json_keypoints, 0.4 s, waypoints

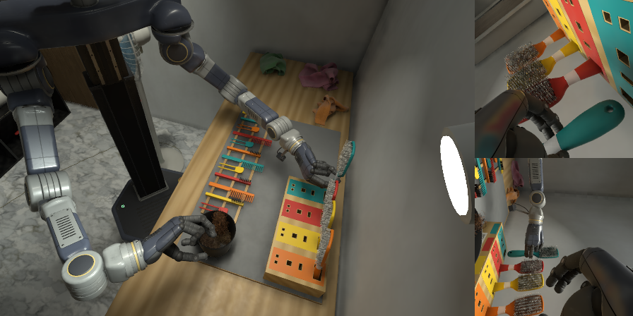R 659 19 252, 53 71 -47, -62 70 36, 34, tips 15 22 124, 23 71 125, 6 71 125, -10 41 66, -21 39 60. L 648 458 188, 75 65 -9, -65 76 0, 19, tips 16 -29 124, 23 -64 125, 6 -62 125, -10 -43 56, -22 -42 51. Base. Camera 884 -60 850, -52 35 -78, 51 86 4
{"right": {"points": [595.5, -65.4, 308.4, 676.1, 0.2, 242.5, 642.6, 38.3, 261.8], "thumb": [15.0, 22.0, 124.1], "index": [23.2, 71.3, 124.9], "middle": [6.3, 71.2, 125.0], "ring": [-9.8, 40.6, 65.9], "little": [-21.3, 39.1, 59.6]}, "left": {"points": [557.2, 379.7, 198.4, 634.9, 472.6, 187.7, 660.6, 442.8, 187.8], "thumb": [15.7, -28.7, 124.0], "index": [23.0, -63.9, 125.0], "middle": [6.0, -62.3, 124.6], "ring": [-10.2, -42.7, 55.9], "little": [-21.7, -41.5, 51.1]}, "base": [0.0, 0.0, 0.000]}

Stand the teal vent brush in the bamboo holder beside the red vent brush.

{"right": {"points": [596.2, -65.1, 310.0, 676.8, -0.4, 243.0, 643.1, 38.4, 262.5], "thumb": [14.9, 21.9, 124.5], "middle": [6.3, 71.8, 125.5], "ring": [-9.9, 40.8, 65.4], "little": [-21.2, 39.3, 60.1]}, "left": {"points": [558.3, 379.0, 189.8, 639.0, 467.3, 174.6, 655.4, 448.9, 174.4], "thumb": [17.7, -49.1, 117.0], "index": [21.8, -53.4, 121.8], "middle": [5.6, -52.5, 120.1], "ring": [-9.7, -41.5, 57.1], "little": [-21.2, -41.5, 51.2]}, "base": [0.1, 0.0, -0.001]}
